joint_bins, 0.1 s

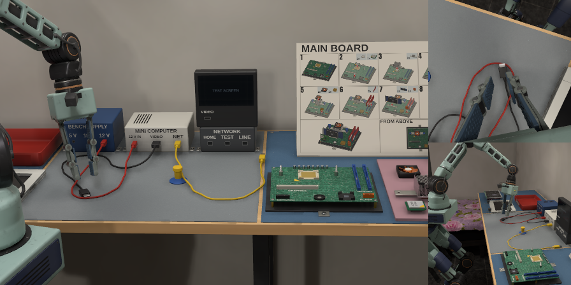R joints -47 38 -47 104 19 61 126, 460 52 61, -16 -19 -97, -74 67 -1, 30. Torso joints 278. Camera -881 -756 682, 88 32 -35, 33 -94 -4

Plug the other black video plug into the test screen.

126 127 127 130 128 127 130 55 128
